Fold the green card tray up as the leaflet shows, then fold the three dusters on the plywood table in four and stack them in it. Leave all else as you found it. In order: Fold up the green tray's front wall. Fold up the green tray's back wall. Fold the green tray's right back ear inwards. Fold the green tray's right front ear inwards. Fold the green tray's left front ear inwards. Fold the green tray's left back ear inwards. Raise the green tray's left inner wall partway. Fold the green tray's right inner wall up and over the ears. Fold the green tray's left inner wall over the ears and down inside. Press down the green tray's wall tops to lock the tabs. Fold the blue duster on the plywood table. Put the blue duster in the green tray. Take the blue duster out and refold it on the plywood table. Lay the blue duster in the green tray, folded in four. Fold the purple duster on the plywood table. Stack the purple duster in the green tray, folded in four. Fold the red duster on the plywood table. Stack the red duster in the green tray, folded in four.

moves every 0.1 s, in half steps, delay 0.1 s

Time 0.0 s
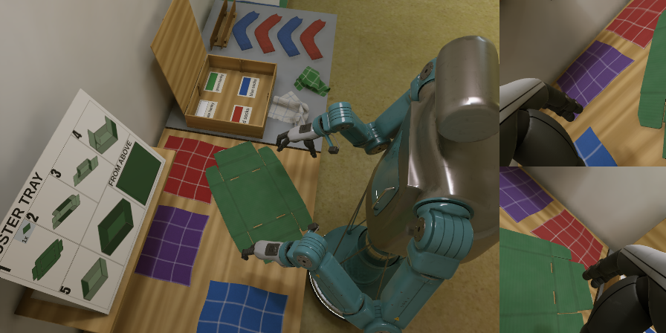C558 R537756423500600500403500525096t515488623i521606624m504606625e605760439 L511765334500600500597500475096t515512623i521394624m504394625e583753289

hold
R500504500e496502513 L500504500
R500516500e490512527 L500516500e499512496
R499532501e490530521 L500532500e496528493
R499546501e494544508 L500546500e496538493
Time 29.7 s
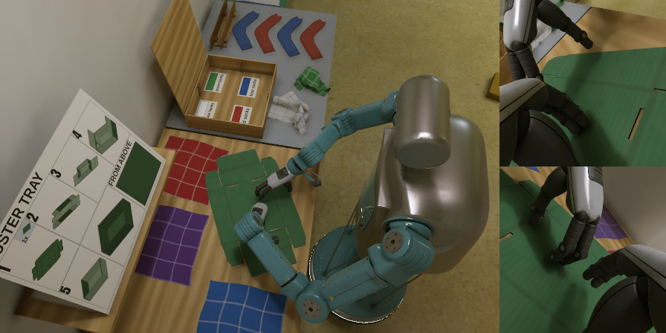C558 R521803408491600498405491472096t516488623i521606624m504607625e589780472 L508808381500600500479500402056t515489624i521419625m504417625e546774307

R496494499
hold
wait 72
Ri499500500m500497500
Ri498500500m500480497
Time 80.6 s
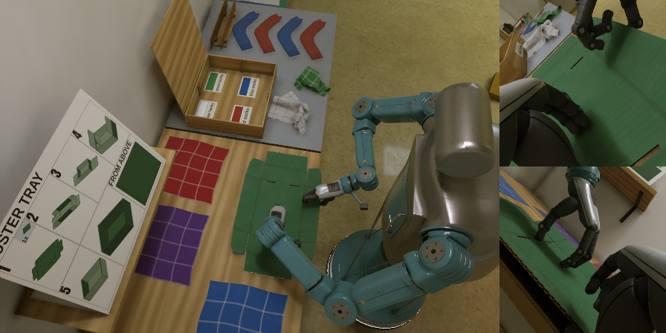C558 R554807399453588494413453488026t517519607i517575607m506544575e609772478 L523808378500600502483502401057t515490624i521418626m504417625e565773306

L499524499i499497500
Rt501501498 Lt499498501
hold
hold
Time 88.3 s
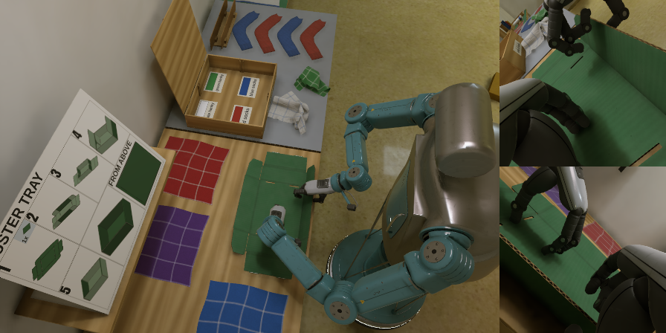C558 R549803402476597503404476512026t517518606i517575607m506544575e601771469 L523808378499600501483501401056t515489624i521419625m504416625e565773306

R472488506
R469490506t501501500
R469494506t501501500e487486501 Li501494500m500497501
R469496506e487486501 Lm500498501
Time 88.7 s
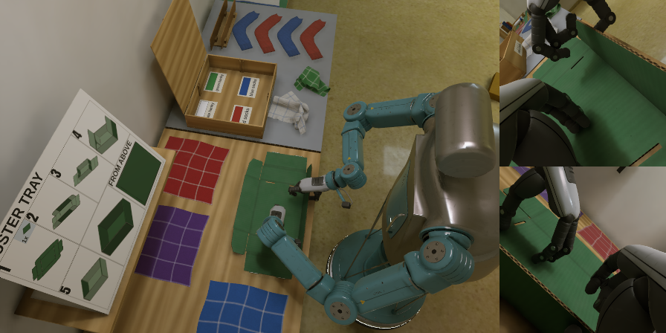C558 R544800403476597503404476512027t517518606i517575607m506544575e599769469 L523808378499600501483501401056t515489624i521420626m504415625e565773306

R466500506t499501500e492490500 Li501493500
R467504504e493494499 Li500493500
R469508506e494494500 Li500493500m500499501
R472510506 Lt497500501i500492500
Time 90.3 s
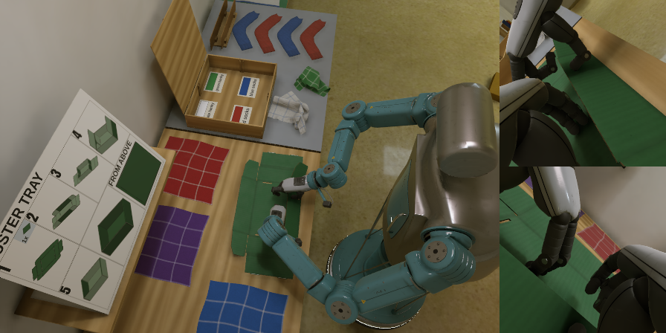C558 R531805405476597502404476512024t514521605i517575607m506544575e596767468 L523808379498600501484500401060t514491624i521415625m503417625e565773307

R484536507t504498502 Li501505500
Rt504497502 Lt501496500
Li501505500
Rt505496502 Lt502496500
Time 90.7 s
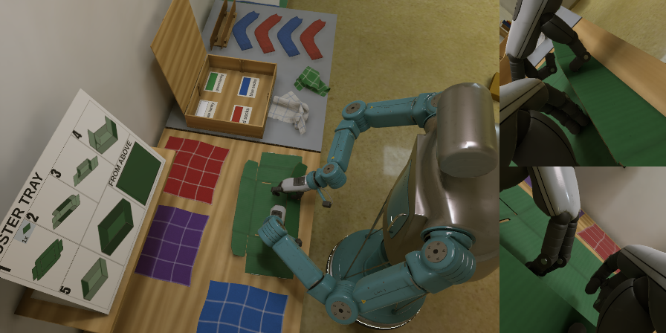C558 R530805405476597502404476512024t514521605i517575607m506544575e596767468 L523808379498600501484501401059t513491624i521417625m504417625e565773306

Lt502495501m501498502
Rt505496502
Rt506496502 Lt503495501
Rt506496502 Lt503495500
Rt506496503 Lt503495500i500501501
R490536507t506496503 Li500500501
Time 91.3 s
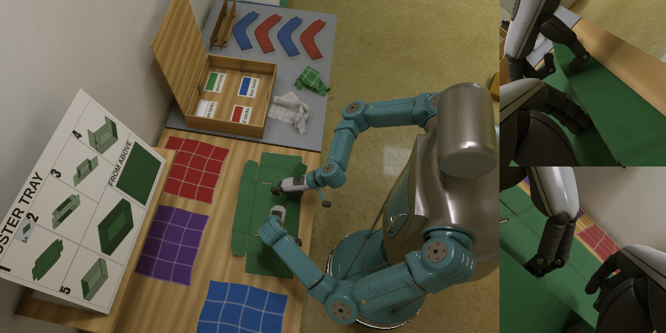C558 R530805405476597502404476512025t515519606i517575607m506544575e596766468 L523808378498600501484500401057t514490625i521420625m504417626e565773306

R492532506 Lt503494500
R496526504 Lt503495500i500499500
R500516503t506496503 Li500498500m500498501
R506506500e501500501 Lt503495500
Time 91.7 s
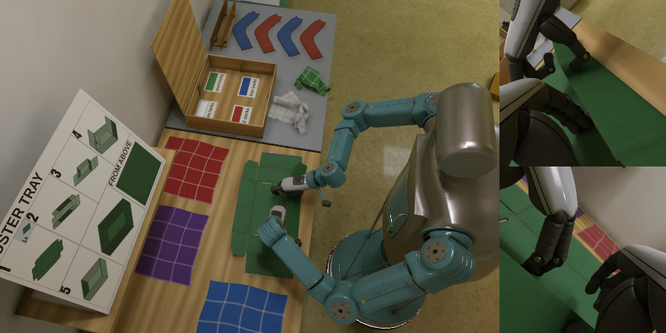C558 R530804405476597502404476512026t516519606i517575607m506544575e596766468 L523808378499600501484501401056t514490625i521420626m505417626e565773306

R514498497e500498503 Lt503495500i500497500m500499500
R521488496t502497502
R525486497t500499500 Li499497500
R528490497t499500500 Li499496500
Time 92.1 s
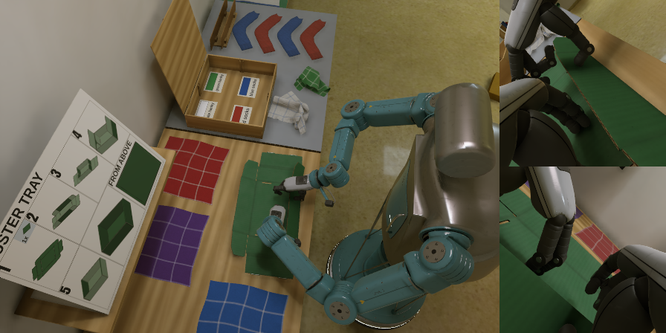C558 R533802405476597503404476512029t521515608i517575607m506544575e596766469 L523808378499600501483500401056t515489624i522419626m505416625e565773306

R530494496t498501499
R531496494t497502499 Li499496500m499500501
R528498494t497502499 Lt503496500
R528504494t497502499 Li499495500m499501501
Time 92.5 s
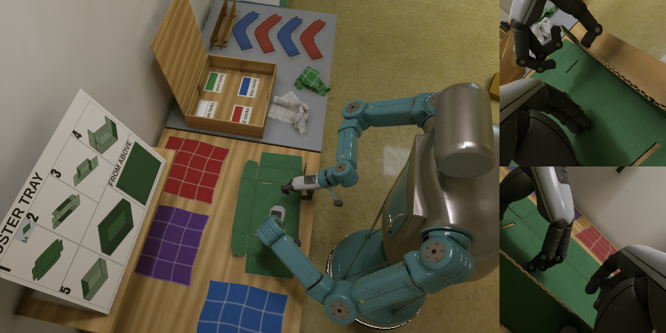C558 R539800404476597503404475512029t519516608i517575607m506544575e597767469 L523808378499600500483500401056t515489624i522419625m505416625e565773306

R525508494t498502499
R521508496e504504499 Li499495500
R517510497e503502500
R514510497 Li500496500
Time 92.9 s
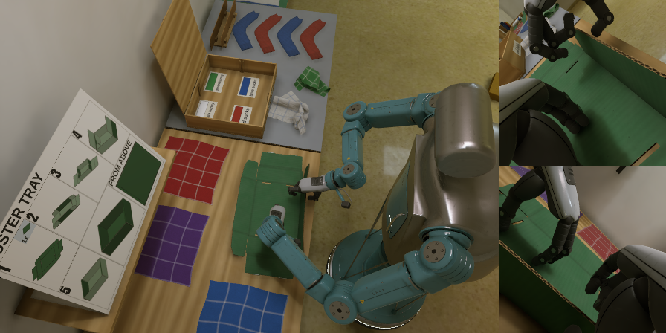C558 R545801403476597503404475512027t516518607i517575607m506544575e599769469 L523808378499600500483500402057t515489624i521417625m504416625e565773306

Lm499501501
hold
Lt504496500
Li501499500
hold
R496488501500498494500 Lm499502501
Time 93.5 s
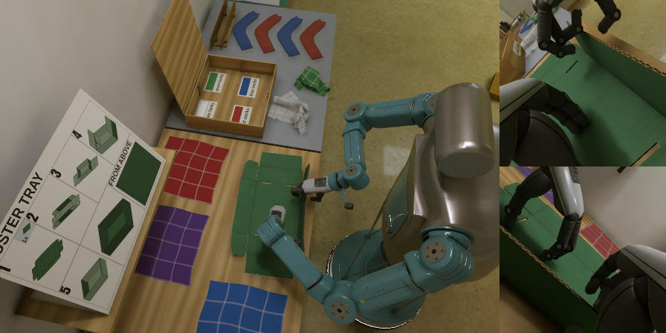C558 R547801402476597503404476512026t516518607i517575607m506544575e599769469 L523808378499600500483500402058t515490624i521415625m504416625e565773306

R493462501499494484500 Lt504495500i501500501
R477446506499490479500
R453450510499490476500
R438468514499492479500e469458503
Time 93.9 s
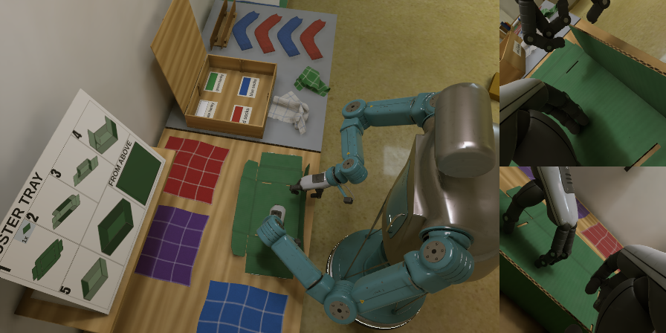C558 R546795403484599502402484509026t516518607i517575607m506544575e596766470 L523808379499600501483501402058t516490624i521416626m504417625e565773307

R432488514499494484500e476466501 Li500501500
R431502516500496489500e480476497
R431508516499496490500 Lt502495500m499500500
R429512514499496490500
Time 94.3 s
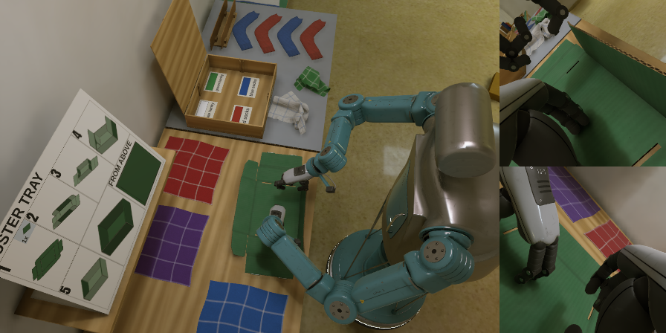C558 R533791406497600501400497504026t516518607i517575607m506544575e590758469 L523808379499600501483501401058t516490624i521416626m504418625e565773307

R426514514500494492500
R424518514500494492500 Li500502500
R425520513500496492500 Lt502495501
R426522514500496489500
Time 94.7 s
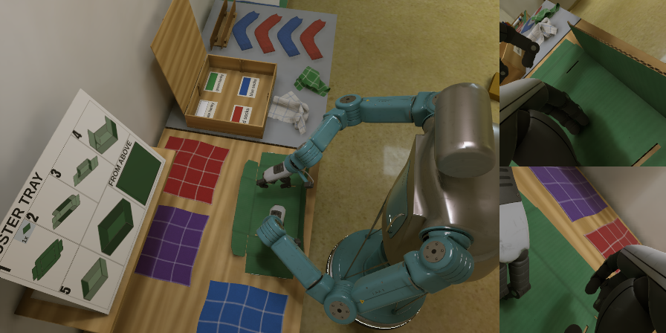C558 R520793408504600500400504501026t516518607i517575607m506544575e586755465 L523808379499600501483501401058t516489624i521416626m504417625e565773307

R428522513501496490500
R429526511500496492500 Li500503500m500500501
R431528510500496492500
R439530510500494492500e473466436
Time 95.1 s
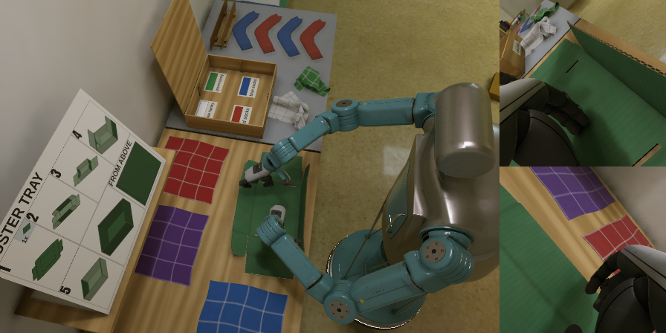C558 R504798411513599500401513497026t516518607i517575607m506544575e580751456 L523808379499600500483500401057t516489625i521416625m504417625e565773307

R455530506500494492500e477464438 Li500503500m500499501
R463530506501494493500e481464431 Lt501495500i500504500
R473532504503496494500e487468422
R483532503501498499500e494480435
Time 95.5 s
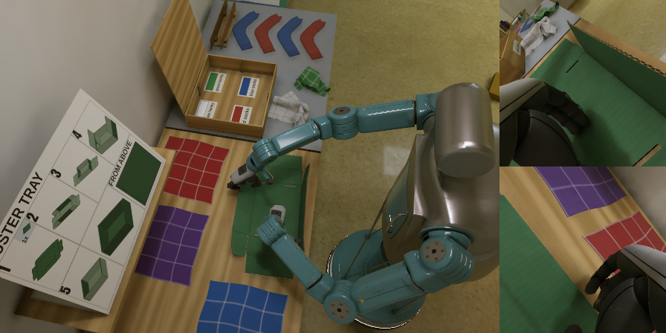C558 R494804413520598501402520493026t516518607i517575607m506544575e575743441 L523808379499600500483500401057t516489625i521416625m504418625e565773307

R494532503 Lt501495499
R500526503 Lm500499501
R503518500 Li500504500
R507510499 Li500504500
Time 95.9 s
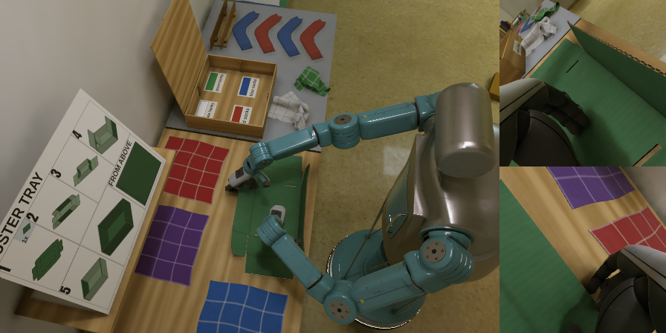C558 R493809413520598501402521492026t516518607i517575607m506544575e575741433 L523808379499600500483500401058t516490624i521416625m504418625e565773307

R513508499 Li500505500m500498501
R516506499
R516502499e503502542
R513494499m500500499e500492534
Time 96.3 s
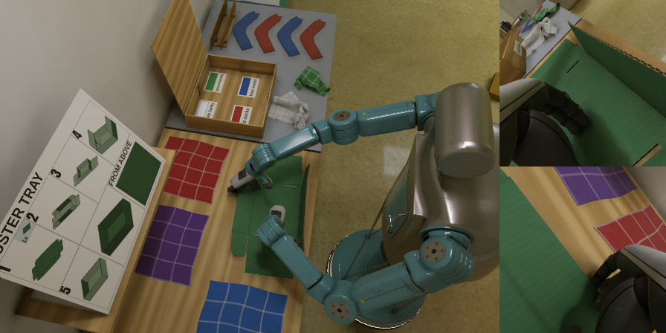C558 R495810413520598502402520492027t516518607i517575607m506544575e576745440 L523808379499600501483501401058t516490624i521416625m504418625e565773307

R510488499i500499500e499490524 Lt500494500
R508486497i500497500e500494520 Lm500497501
R508490497
R506496497i500496499m499499500 Lt500494501i499506500
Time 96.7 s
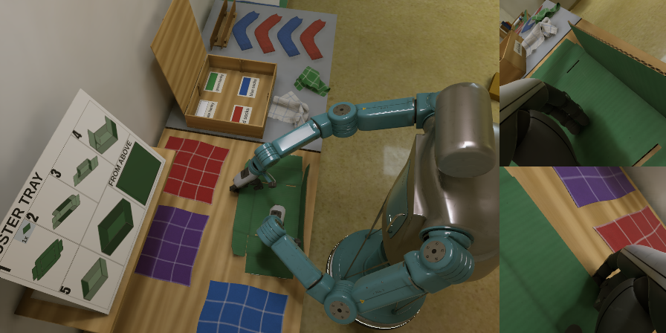C558 R498808413520598502402520492028t516518607i516578608m506544574e576743446 L523808379499600501483501401058t516490624i521416625m504418625e565773307

Ri500495499
Ri501494498
Lt500494500
Ri501494498
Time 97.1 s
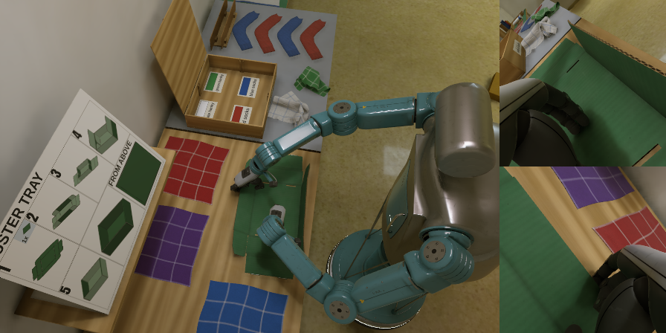C558 R498807413520598502402520492028t516518607i516578608m506543574e576743447 L523808379499600500483500401057t515489625i521417625m504417625e565773307

R504498496i501493498
R510492493500500500500
R514488491500500503500m501500500
R517488491499498504500i501492497
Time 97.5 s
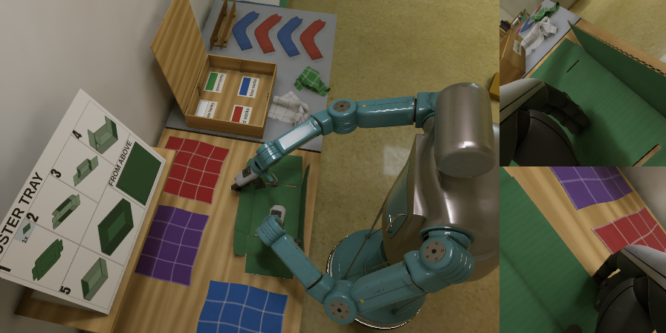C558 R499805413519598502402520493027t516518607i516578608m506543574e576742449 L523808379499600500483500401057t516489625i521417625m504417625e565773307

R520488491499498504500 Lm500497501
R521490490499498504500i501491497m500501501 Lt499494500
R521492490499498504500
R523494489499498504500i502490496 Lm501496501
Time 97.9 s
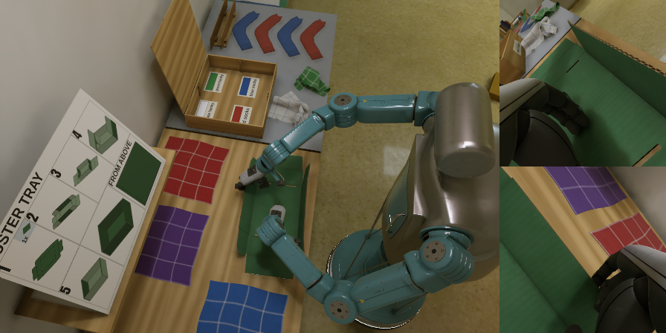C558 R503802412515599502401515493027t516518607i516578608m507543573e577743456 L523808379499600500483500401057t515489625i521417625m504417625e565773307

R524496490 Li500505500
R525498489497498503500i502490496m500501502 Lt499494499
R525500489499498504500 Lm500496501
R525502491499498504500i501493497
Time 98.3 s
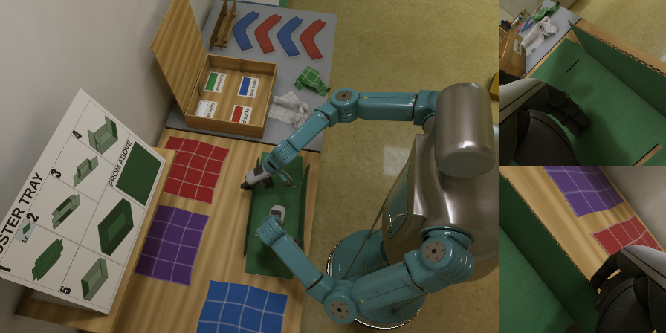C558 R507801411512599501401512493026t516518607i516574607m507543573e579743461 L523808379499600500483500401057t516489625i521417625m504417625e565773307

R524502493499498504500i501495498m499501502
R523504494499498504500i500496499m499500500e509500520
R523506494499500504500i500497499m500500499
R523508494500500503500i500498500
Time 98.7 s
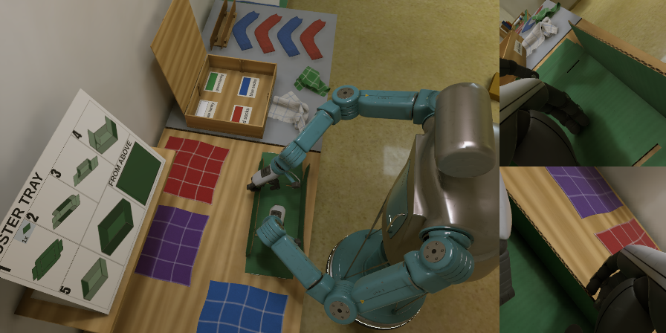C558 R512801410508600501401508492025t516518607i517572606m506544575e581744465 L523808378499600501484501401057t515489624i521417625m504417625e565773306

R521512496 Lt499495500
R518512496500498500500i500498500
R517512497i500499500
R514514497
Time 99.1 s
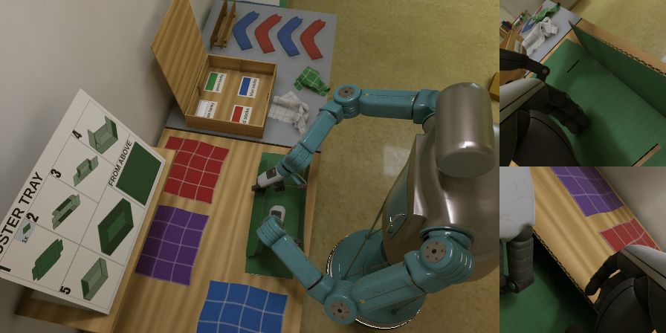C558 R516802409506600500401506492025t516518607i517573607m506544574e583746468 L523808378499600501484501401057t515489624i521417625m504417625e565773306

R513514499i500499500 Lt499495500
R510514499 Lt499495501
R510516499
R508516497
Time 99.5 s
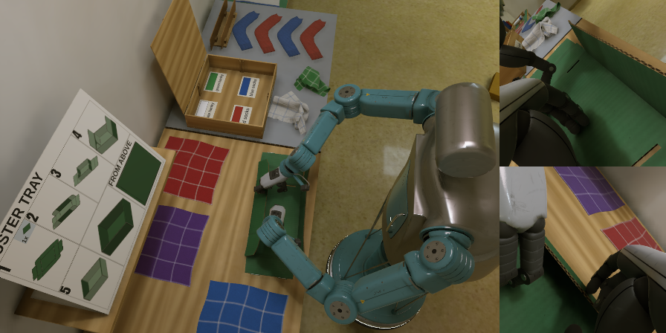C558 R518804409506600500400506492027t516518607i516576607m506544574e584747469 L523808378499600501484500401057t515489624i521417625m504417625e565773306

R507516499i500496501
hold
hold
Lt499496500m499496502
R507516499i500495501
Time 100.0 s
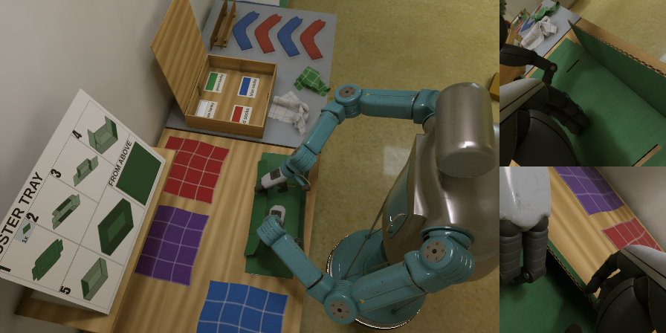C558 R519804409505600500400505492027t516518607i516577607m506544574e584747469 L523808379499600500484500401056t515489625i521417625m504417625e565773307

R508520497
R511524497i500494501
R511526497
R514528497 Li500502500
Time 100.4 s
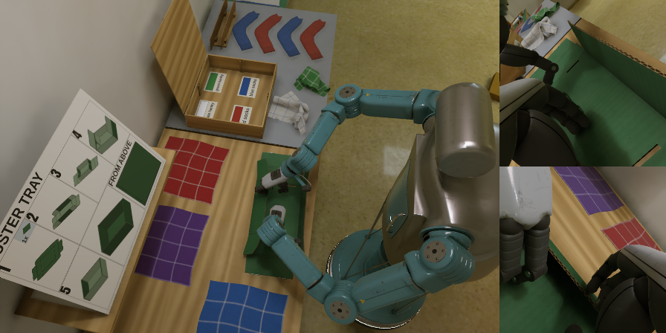C558 R519804409504600500400504492027t516518607i516577607m506544574e585747470 L523808379499600500483500401055t515489625i521419625m504417625e565773307

R514530497i501493502 Lt499497499m500496501
R514530497 Li500501500
R514530497i501492502
R511530497i501491502 Lt499497500
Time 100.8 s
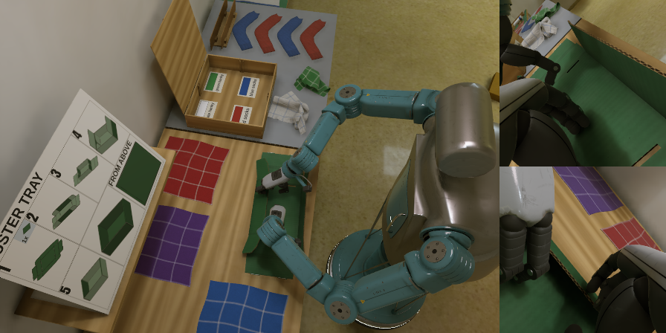C558 R520805408504600500400504493027t516518607i516577607m506544574e585748470 L523808378499600501483501401056t515489624i521419625m504417625e565773306

R511528497 Li500500501
hold
Li500499500
Ri501491502
hold
Li500499500
Ri501491501 Li500498500
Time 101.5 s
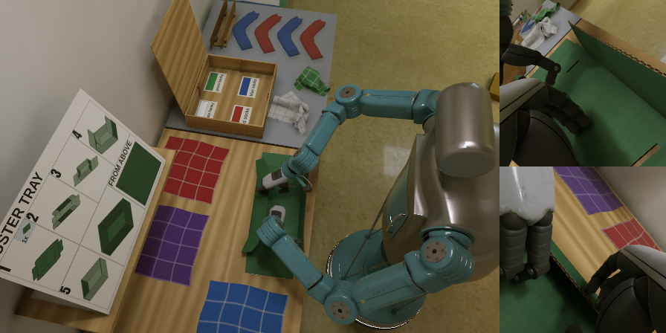C558 R520805408503600500400503493027t516518607i516576608m506544574e585748470 L523808378499600501483501401056t515489624i521419625m504416625e565773306

Lt499498500
hold
Lt499499501i500497501
Ri501491501
Lm500498502
Ri501490501 Lm500498501
Li500496500
Lt499500500
Ri501490500
Li500495500
Lt500501500
hold
Li500494500
hold
Lt499502500m500499501
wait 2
R510522499
R504514499 Lt499502499i500495499
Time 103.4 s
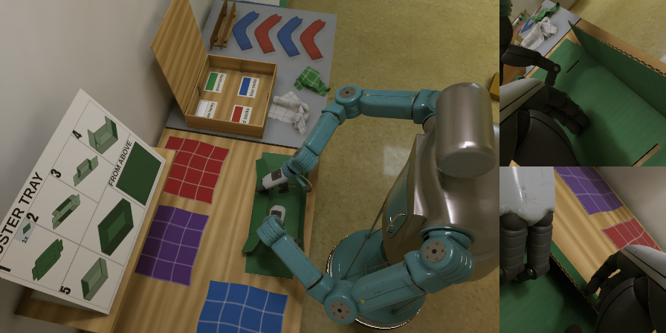C558 R519805408503600500400503493027t516518607i516576607m506544574e585748470 L523808378499600500483500401057t515489625i521417626m504417625e565773307

R497506500i501490500
R490500501 Lm500498501
R482494501 Li500499500m500498501
R475488503i501494499 Li500504501
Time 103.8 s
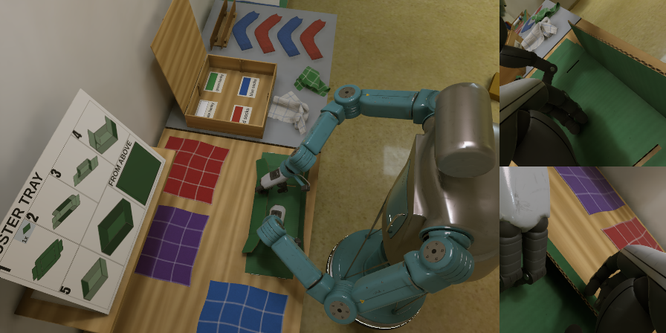C558 R518804409506600500400506492025t516518607i516572609m506544574e584747469 L523808379499600501483500401060t515490623i521412625m504418625e565773307

R469488503i500498499 Lt499500501i500505501
R466492503i500501499 Li500506501
R466498503i500503500e487488484
R466500503i499504500 Li500507500m500497501
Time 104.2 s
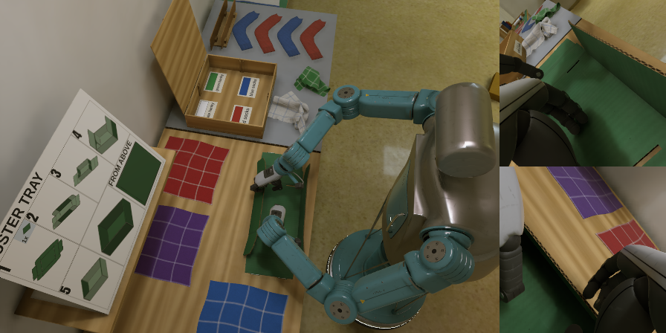C558 R513801409507600500401507492023t516518607i517568607m506544574e582745466 L523808379499600501483501401060t515490624i521413625m504418625e565773307

R467504504i499504500 Li500508500
R470506504i499504500
R475510503i500503500 Lt499499501i500509500m500496502
R480512503i500502500
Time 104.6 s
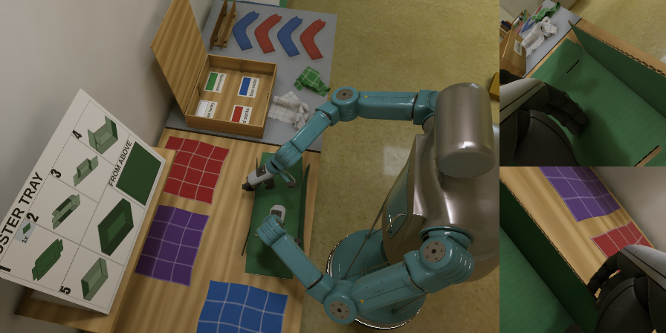C558 R507801410507600500401507492025t516518607i517573607m506544574e580744463 L523808379499600501484500401059t515490624i521414625m504418625e565773307

R487512501m500499501 Li500509500
Lm500495501
Rm500499502
Lt499499500
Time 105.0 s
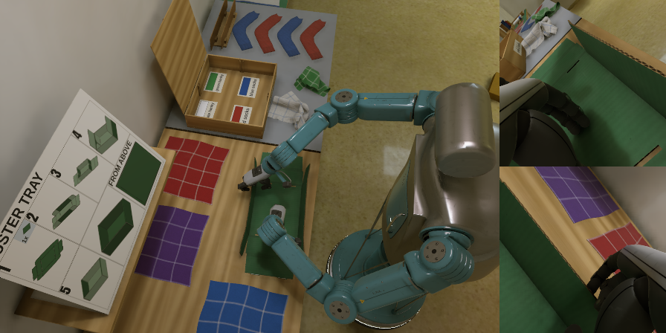C558 R504802410506600501401506492026t516518607i517575607m506543573e579744461 L523808379499600500484500401056t515490625i521419625m504418625e565773307

Rm499500503 Li500503500
R499502501t499495503i499506503 L501526493
R493488501500500494500t499490511i499511512 L501524493i500502500
R490474501501500493500t499487515i499515517m500501502 L503522494m500495501
R492466503501502493500t498483514i500517513m501501500 L501518496
R494468508500502492500t499482507i500513506m501501499 L501516496i500502500
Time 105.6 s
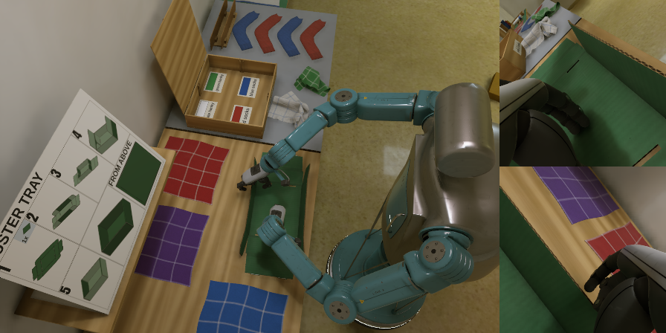C558 R503799411509600501401509492041t516509617i515587620m506543576e578742460 L523808379499600500484500401056t515489625i521419626m504417625e565773306

R499468518499502490500t503484501i500510500
R503466528501502490500t501490499i500508498m500500499 Lt500500499i500501500
R506466540501504490500 Lt500501499
R507470547500504489500
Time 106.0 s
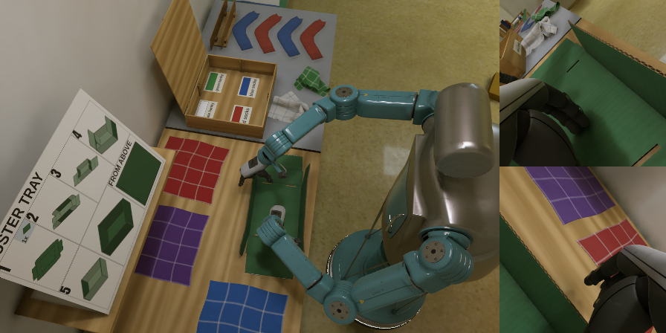C558 R503791414515599501401515493068t517490623i515601625m506544575e577738461 L523808378499600500483500401056t515488625i521419626m504417625e565773306

R509474554500504489500e506476528 Lt500501500
R509478554500502489500 Li500500499
R510486552500502489500
R511496551501504487500
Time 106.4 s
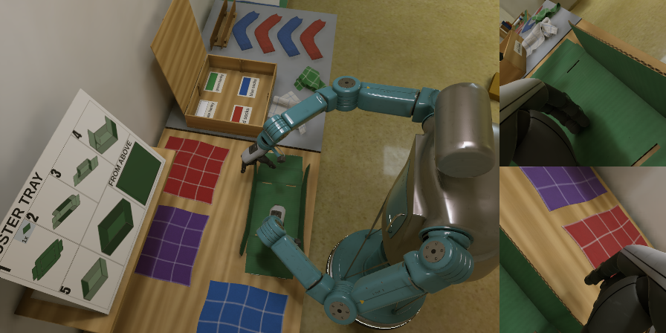C558 R505785425523597500403523496070t515488623i515602625m506544575e579733467 L523808378499600501483501401056t515489624i521418625m504416625e565773306

R513506549501504490500 Li500499501
R514516545501502490500 Lm500497501
R517528540501502490500 Li500499501
R513534530500502492500 Lt500501501i500499500
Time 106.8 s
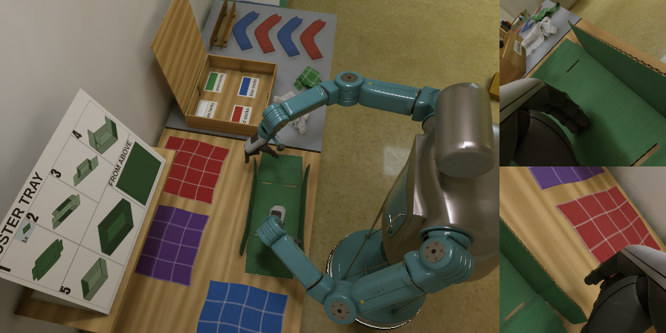C558 R508785434529596500404529498070t515488623i515602625m506544575e581733471 L523808378499600501483500401056t515489624i521418625m504416625e565773306

R509540517
R503542506 Lt500502501
R501548501501500499500 Lt500502500i500498500
R500540500 Lm500498501
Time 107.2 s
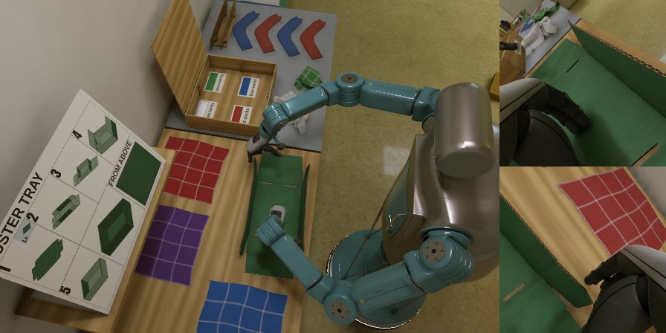C558 R511793439533594500406533499070t515488623i515602625m506544575e583737473 L523808378499600500483500401056t515488625i521418625m504416625e565773306

R499522499 Lt500503500
hold
Lt500503500
hold
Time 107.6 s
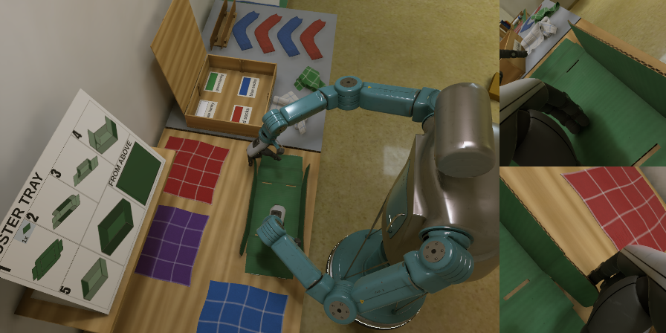C558 R511798439534594500406534499070t515488623i515602625m506544575e583739472 L523808378499600500483500401057t515489625i521417625m504416625e565773306

R501500501
R510498504 Lm499498501
R523496506
R533494504e518494535
R537492500 Lm500498501
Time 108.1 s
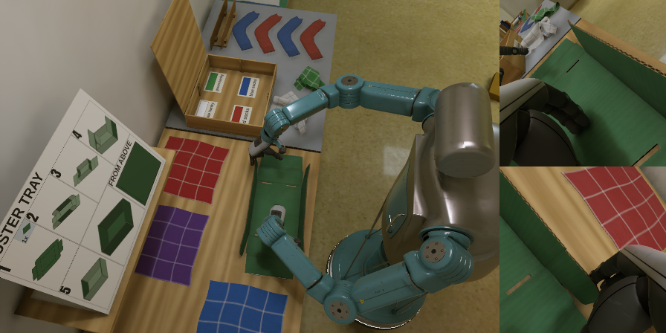C558 R514798440534594501406534499070t515488623i515602625m506544575e584739475 L523808378499600500483500401057t515489625i521417625m504417625e565773306

R538492493i500504499 L501516496
R538492487i500505498 Lm500498501
R537492480 Lt501503499
R532492476
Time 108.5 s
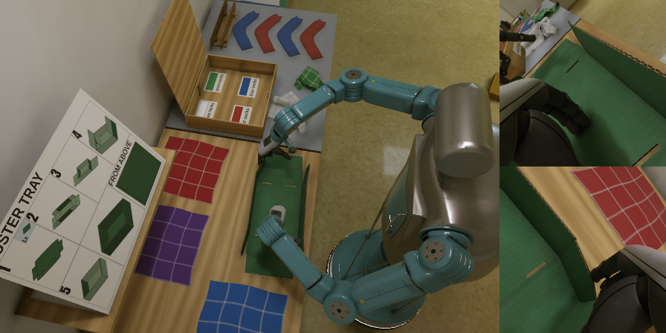C558 R521796439534594501406534499072t515488623i515605624m506544575e588739481 L523808378499600500483500401057t515489625i521417625m504417625e565773306

R528494469i501500500
R523494466i501499501 Lt500499500
R518496462
R513496459i501498501 Lt499498501m500499501
